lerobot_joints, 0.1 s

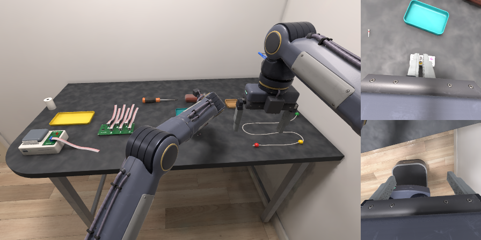R joints -16 17 7 67 -21 103 19, 445 -186 241, 0 0 -100, 0 -100 0, 110. L joints -34 67 -12 43 -41 61 66, 711 -17 42, 56 25 -79, 40 -92 0, 7. Torso joints 332. Camera 59 4 558, 79 5 -62, 7 -100 0
{"right_j1.pos": -16.3, "right_j2.pos": 17.2, "right_j3.pos": 6.6, "right_j4.pos": 67.3, "right_j5.pos": -20.9, "right_j6.pos": 102.8, "right_j7.pos": 19.4, "right_grip.pos": 100, "left_j1.pos": -34.3, "left_j2.pos": 66.8, "left_j3.pos": -12.2, "left_j4.pos": 42.5, "left_j5.pos": -41.0, "left_j6.pos": 61.2, "left_j7.pos": 65.5, "left_grip.pos": 7, "t1.pos": 331.8}

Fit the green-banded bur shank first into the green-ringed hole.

{"right_j1.pos": -16.3, "right_j2.pos": 17.2, "right_j3.pos": 6.6, "right_j4.pos": 67.3, "right_j5.pos": -20.9, "right_j6.pos": 102.8, "right_j7.pos": 19.3, "right_grip.pos": 100, "left_j1.pos": -33.5, "left_j2.pos": 66.4, "left_j3.pos": -12.1, "left_j4.pos": 42.3, "left_j5.pos": -40.9, "left_j6.pos": 61.0, "left_j7.pos": 64.5, "left_grip.pos": 8, "t1.pos": 331.8}
